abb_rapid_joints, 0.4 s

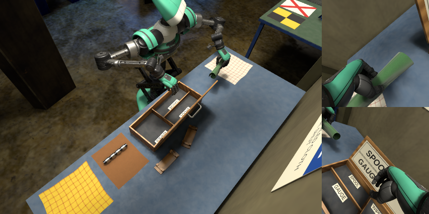R joints 81 102 -53 128 103 -61 4, 412 -317 1085, 8 5 -100, 90 42 10, 17, tips 15 31 125, 21 63 125, 4 62 126, -13 63 121, -28 65 110. L joints 66 59 -51 131 52 -91 60, 461 172 989, 0 -1 -100, -100 0 0, 17, tips 19 -21 126, 22 -55 127, 2 -51 126, -12 -52 122, -28 -51 109. Torso joints 237. Base. Camera 922 -951 2069, -39 41 -82, 71 71 2
T_ROB_R: MoveAbsJ [81.0,102.3,-53.2,128.0,103.3,-61.3,4.2], vmax, fine, tool0;
T_ROB_R: g_MoveTo 16.8;
T_ROB_R: Set_thumb [14.8,30.9,124.6];
T_ROB_R: Set_index [20.8,63.1,125.4];
T_ROB_R: Set_middle [3.7,62.3,125.5];
T_ROB_R: Set_ring [-12.9,62.8,121.1];
T_ROB_R: Set_little [-27.8,65.3,109.5];
T_ROB_L: MoveAbsJ [65.8,59.3,-50.6,131.5,52.0,-90.8,60.1], vmax, fine, tool0;
T_ROB_L: g_MoveTo 17.0;
T_ROB_L: Set_thumb [19.5,-21.3,125.8];
T_ROB_L: Set_index [21.9,-55.3,127.1];
T_ROB_L: Set_middle [2.4,-51.3,126.4];
T_ROB_L: Set_ring [-11.9,-51.9,121.6];
T_ROB_L: Set_little [-28.2,-50.8,109.4];
Set_torso [237.0];
Set_base [0.0,0.0,0.0];

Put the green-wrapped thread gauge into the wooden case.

T_ROB_R: MoveAbsJ [81.0,102.8,-53.5,127.9,103.7,-61.0,3.5], vmax, fine, tool0;
T_ROB_R: g_MoveTo 16.7;
T_ROB_R: Set_thumb [14.9,31.0,124.5];
T_ROB_R: Set_index [20.9,63.6,125.3];
T_ROB_R: Set_middle [3.7,61.9,125.5];
T_ROB_R: Set_ring [-12.4,62.7,121.4];
T_ROB_R: Set_little [-27.9,65.4,109.5];
T_ROB_L: MoveAbsJ [66.2,58.7,-50.7,131.4,52.0,-91.5,60.3], vmax, fine, tool0;
T_ROB_L: g_MoveTo 2.3;
T_ROB_L: Set_thumb [18.7,-61.3,111.9];
T_ROB_L: Set_index [19.5,-32.2,117.8];
T_ROB_L: Set_middle [4.3,-41.9,121.3];
T_ROB_L: Set_ring [-11.5,-49.0,120.4];
T_ROB_L: Set_little [-27.1,-50.0,109.6];
Set_base [-4.3,-17.7,0.0];
